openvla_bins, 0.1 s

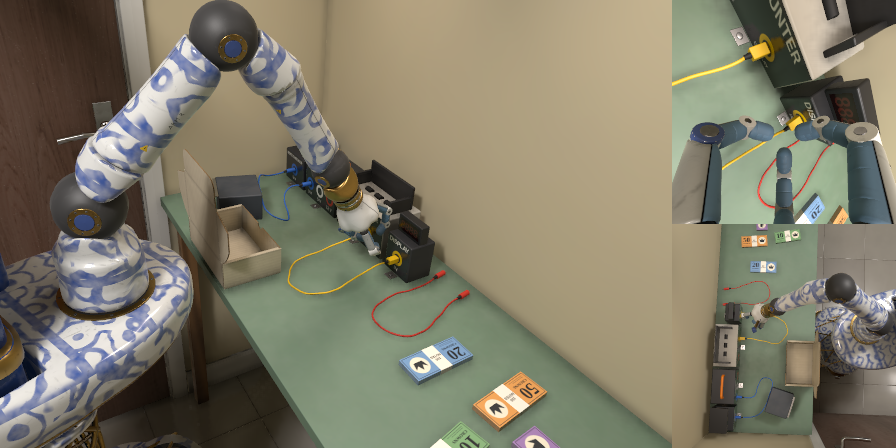R 84 36 1192, 37 56 74, 87 5 -49, 26, tips 0 -21 132, 19 11 133, -18 11 133. Base. Camera 745, 6 -85 -52

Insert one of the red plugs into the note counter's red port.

141 137 119 129 128 126 46 128 128 128 128 128 128 128 128 128 128 128 128
